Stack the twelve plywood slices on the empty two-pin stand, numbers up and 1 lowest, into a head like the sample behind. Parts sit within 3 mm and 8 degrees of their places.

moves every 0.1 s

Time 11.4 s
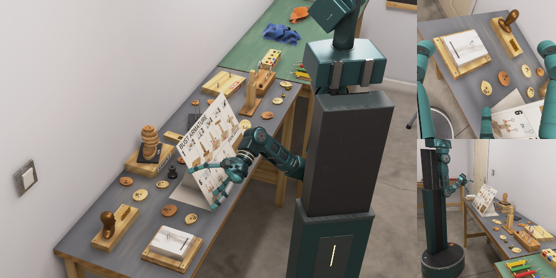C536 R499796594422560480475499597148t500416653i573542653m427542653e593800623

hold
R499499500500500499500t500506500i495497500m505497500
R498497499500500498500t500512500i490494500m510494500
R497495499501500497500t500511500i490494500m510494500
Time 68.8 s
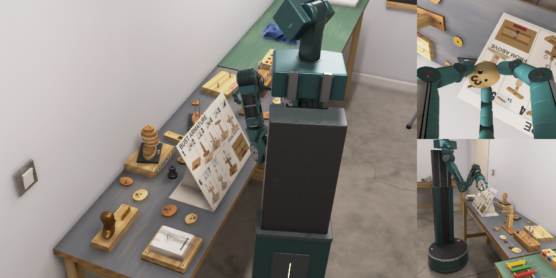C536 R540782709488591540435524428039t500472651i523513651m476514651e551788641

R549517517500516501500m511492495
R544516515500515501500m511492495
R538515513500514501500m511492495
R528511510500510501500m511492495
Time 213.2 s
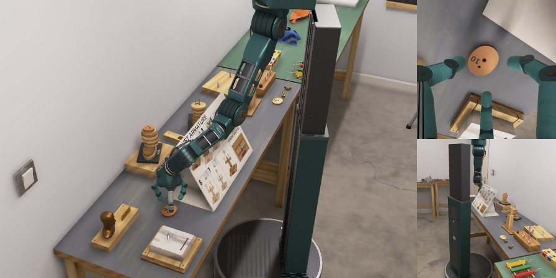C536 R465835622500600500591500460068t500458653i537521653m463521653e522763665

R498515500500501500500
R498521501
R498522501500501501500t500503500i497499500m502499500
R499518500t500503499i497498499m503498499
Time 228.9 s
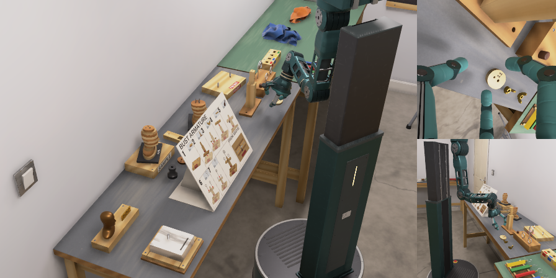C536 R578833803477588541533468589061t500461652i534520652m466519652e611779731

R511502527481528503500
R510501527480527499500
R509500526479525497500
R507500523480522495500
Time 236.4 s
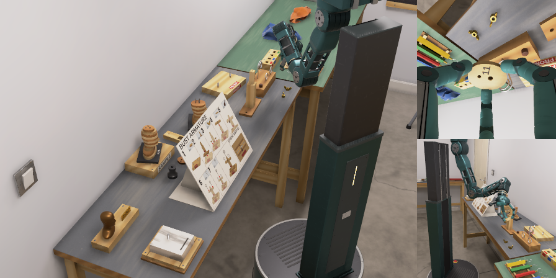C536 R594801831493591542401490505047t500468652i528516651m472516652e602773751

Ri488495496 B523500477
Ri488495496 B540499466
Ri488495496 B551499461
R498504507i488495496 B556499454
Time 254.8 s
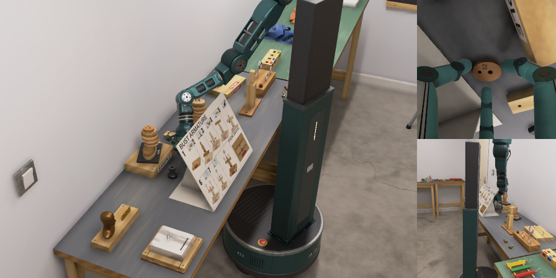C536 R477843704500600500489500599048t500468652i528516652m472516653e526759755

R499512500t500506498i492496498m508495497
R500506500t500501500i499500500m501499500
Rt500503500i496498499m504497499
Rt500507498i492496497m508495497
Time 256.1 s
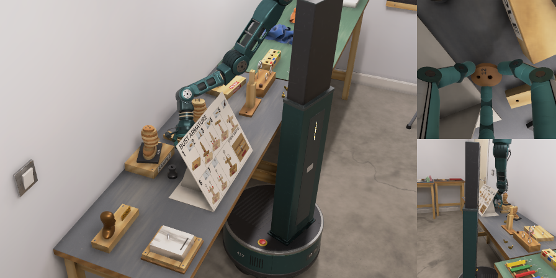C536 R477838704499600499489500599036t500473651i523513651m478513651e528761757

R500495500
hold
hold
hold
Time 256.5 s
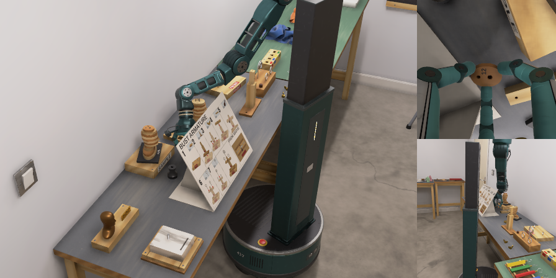C536 R477837704499600500489500599036t500473651i523513651m478513651e529762757

R499490501500498500500
R497480503499495502500
R494471508497487505500
R492469512495479508500
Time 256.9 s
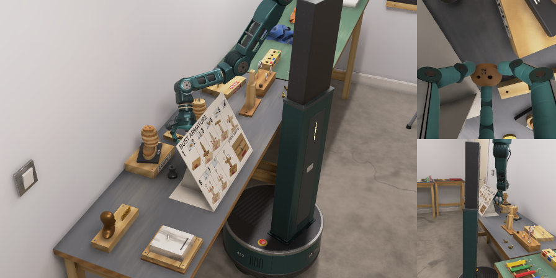C536 R475828706495600496476502597036t500473651i523513651m478513651e530763759

R489474514496472511500
R488483514497469513500
R489492514499468513500
R489497514501468513500
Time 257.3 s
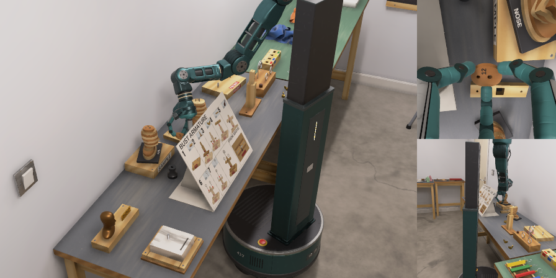C536 R470821712480597487437498578036t500473651i523513651m478513651e529764763

R489500514503467513500
R490502514504468514500
R491504514506468514500
R491504515507468514500
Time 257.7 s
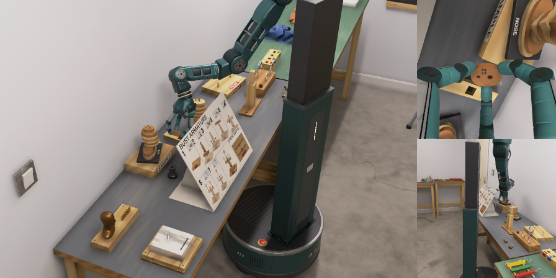C536 R466823717468593481411478541036t500473651i523513651m478513651e528764764

R491504515509468513500
R492504515510469513500
R493504514511469513500
R494504515511469512500
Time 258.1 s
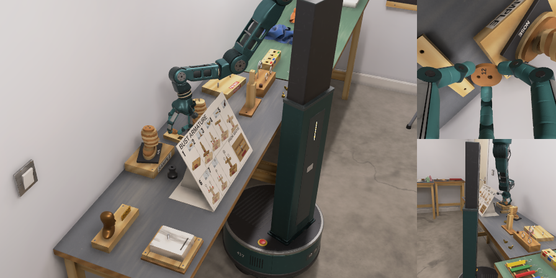C536 R462824723460589478409459495036t500473651i523513651m478513651e528764764

R495502515513470512500
R497501516514470512500
R499499516514470511500
R500496517515470510500
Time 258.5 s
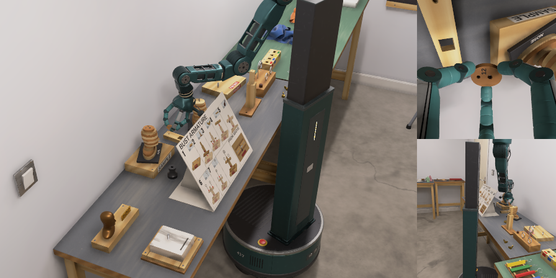C536 R461824730456587477428450451036t500473651i523513651m478513651e531766765

R502494519516470509500
R504491519517470508500
R507488520517470506500
R509485520518470505500
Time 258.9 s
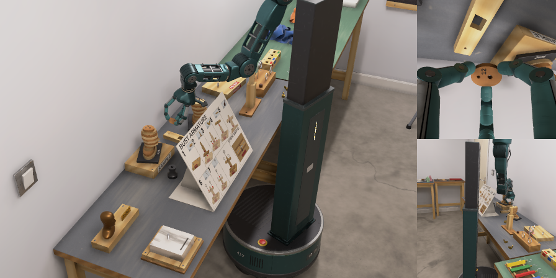C536 R463820738457587478463460416036t500473651i523513651m478513651e538770767

R511483521518470503500
R513481521518470502500
R515479522517469500500
R517478523517469499500
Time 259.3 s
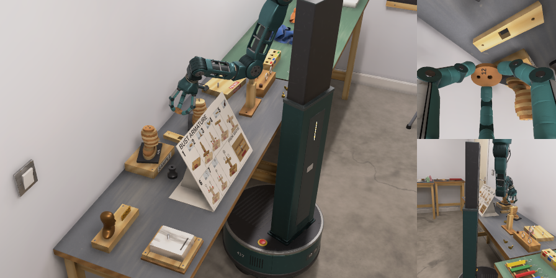C536 R468812747463591483504483402036t500473651i523513651m478513651e545774771

R518478524516469497500
R519480524516469495500
R519481524515468494500
R520484524514468493500i490495496m511494495
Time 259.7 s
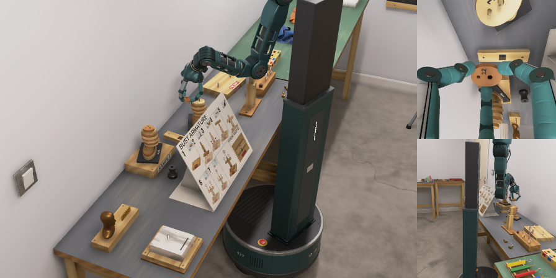C536 R476803758476596489547502412036t500473651i523513651m478513651e551776775

R521489525512468491500
R521495525511469490500
R520505524509471489500
R518513521507474490500
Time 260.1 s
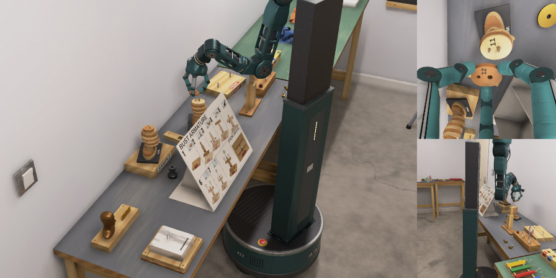C536 R485803768493600497579504439036t500473651i523513651m478513651e556778779

R513516515505481492500i490495496
R509514510503488495500i490495496
R505509505i490496496
R501503501500498499500i490496496
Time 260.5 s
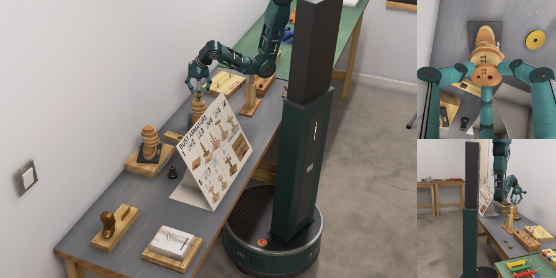C536 R489808771499600500588501452036t500473651i523513651m478513651e561779782

Ri490496496
Ri490496496
R500501500i490496496
R499504500i490496496
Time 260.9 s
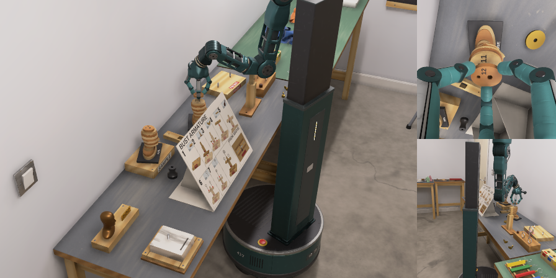C536 R488808771499600500588500453036t500473651i523513651m478513651e561779782

R499508501i490496496
R499509501i490496496
R499509500i490496496
R500508500i490496496
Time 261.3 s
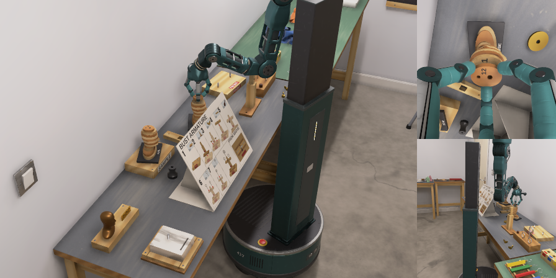C536 R488812771500600500588500453036t500473651i523513651m478513651e561779782

R500508500i490496497
R500507500499501501500i490496497
R500505500t500506498i492497498m509495497
R500503500500500500500t500502499i497499499m503498499
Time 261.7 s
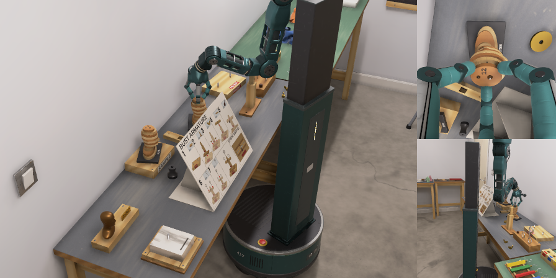C536 R488814771499600499588501452037t500473651i523514651m478513651e563779783

R500501500t500499500i500500499m499500500
Rt500499500i501501500m499501500
Rt500498500i501501500m499501500
Rt500498500i502501500m498501500
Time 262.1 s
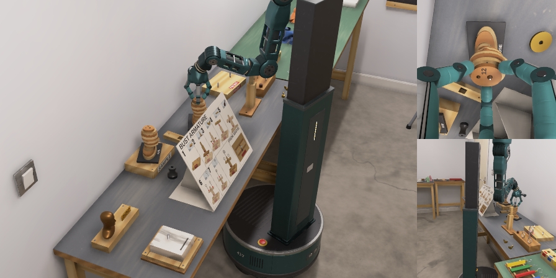C536 R488814771499600499588500452041t500470651i525514651m476514652e563779783

Rt500497500i503502500m498501500
Rm496502500
Rt500497501i502501501
Ri502501501m497502501
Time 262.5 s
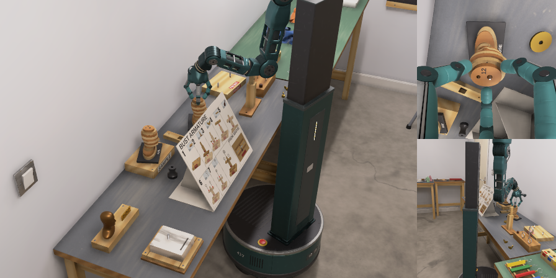C536 R488814771499600499588500452049t500467652i528516652m472516652e563779783

Rt500498501i502501501
hold
Rt500499500m499501500
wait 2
R500491500
R500480500500501501500t500497500i503502500m498501500
R499467500499503504500t500492500i508504500m493504500
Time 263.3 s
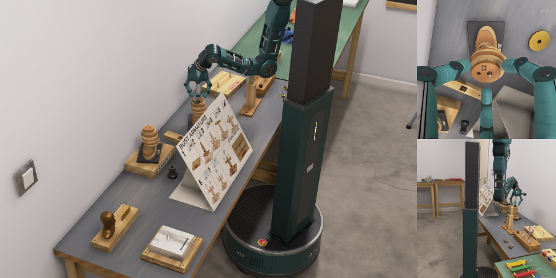C536 R488811771499600499588501452053t500465653i530517652m470517652e562779782

R499461500499506507500t500487500i512507500m488507500
R499460499498510510500t500484500i514508500m485508500
R498463498497512513500t500487500i512507500m488507500
R498466499496513514500
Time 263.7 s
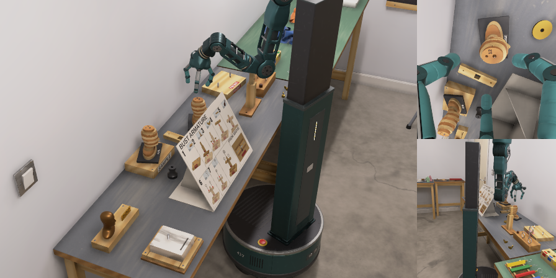C536 R487795771484599497580511441087t500447653i545526653m455526653e560779781

R499468499495513513500
R501471500495512512500
R503474501495510510500
R505481502496507507500
